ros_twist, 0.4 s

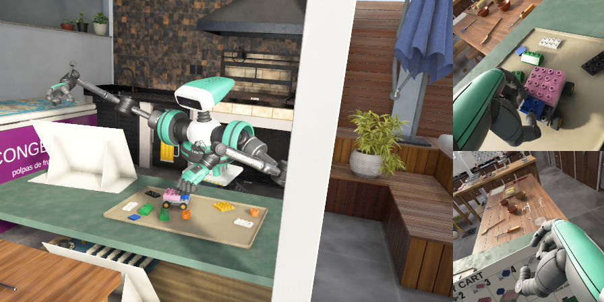R 579 -421 337, 20 80 -57, 97 -25 -1, 22, tips 16 21 106, 17 73 107, 6 44 74, -10 40 66, -22 39 59. L 501 217 51, -4 -21 -98, -97 24 -1, 15, tips 17 -26 106, 17 -67 107, 6 -45 63, -10 -42 56, -22 -42 51. Base. Camera 1514 989 568, -83 -49 -25, -52 85 7

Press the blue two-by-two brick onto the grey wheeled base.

right_twist: {linear: {x: 0.000, y: 0.000, z: 0.000}, angular: {x: 0.00, y: 0.00, z: 0.00}}
right_gripper: {position: 0.023}
right_thumb: {thumb_x: 0.000, thumb_y: 0.000, thumb_z: 0.000}
right_index: {index_x: 0.000, index_y: 0.000, index_z: 0.000}
right_middle: {middle_x: 0.000, middle_y: 0.000, middle_z: 0.000}
right_ring: {ring_x: 0.000, ring_y: 0.000, ring_z: 0.000}
right_little: {little_x: 0.000, little_y: 0.000, little_z: 0.000}
left_twist: {linear: {x: 0.001, y: -0.001, z: -0.015}, angular: {x: 0.00, y: 0.00, z: 0.00}}
left_gripper: {position: 0.000}
left_thumb: {thumb_x: 0.000, thumb_y: 0.000, thumb_z: 0.000}
left_index: {index_x: 0.000, index_y: 0.000, index_z: 0.000}
left_middle: {middle_x: 0.000, middle_y: 0.000, middle_z: 0.000}
left_ring: {ring_x: 0.000, ring_y: 0.000, ring_z: 0.000}
left_little: {little_x: 0.000, little_y: 0.000, little_z: 0.000}
cmd_vel: {linear: {x: 0.000, y: 0.000}, angular: {z: 0.000}}
